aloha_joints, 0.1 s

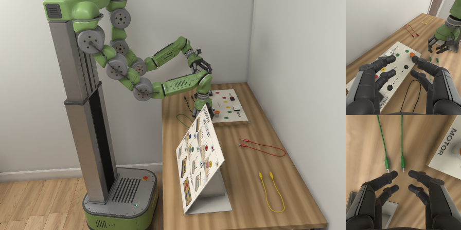R joints -17 33 -5 73 44 -126 26, 569 -51 71, 0 0 -100, 82 57 0, 22, tips 18 -19 146, 18 19 147, -18 19 147, -18 -19 147. L joints 26 -8 31 94 84 -108 68, 560 222 224, 61 -55 -57, -67 -74 0, 34, tips 18 25 146, 18 -25 146, -18 -25 146, -18 25 147. Torso joints 787. Base. Camera 688 -1484 980, -17 84 -51, 98 17 -5
[0.462, -0.146, 0.541, 1.638, 1.474, -1.891, 1.186, 0.27, 0.018, 0.025, 0.146, 0.018, -0.025, 0.146, -0.018, -0.025, 0.146, -0.018, 0.025, 0.147, -0.292, 0.576, -0.088, 1.274, 0.775, -2.198, 0.459, 0.17, 0.018, -0.019, 0.146, 0.018, 0.019, 0.147, -0.018, 0.019, 0.147, -0.018, -0.019, 0.147, 0.787, 0.000, 0.000, 0.000]

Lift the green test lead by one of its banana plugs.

[0.461, -0.146, 0.541, 1.638, 1.474, -1.891, 1.186, 0.27, 0.018, 0.026, 0.147, 0.018, -0.025, 0.146, -0.018, -0.025, 0.146, -0.018, 0.025, 0.146, -0.293, 0.586, -0.116, 1.225, 0.713, -2.095, 0.390, 0.17, 0.018, -0.019, 0.146, 0.018, 0.019, 0.147, -0.018, 0.019, 0.147, -0.018, -0.020, 0.147, 0.787, 0.000, 0.000, 0.000]
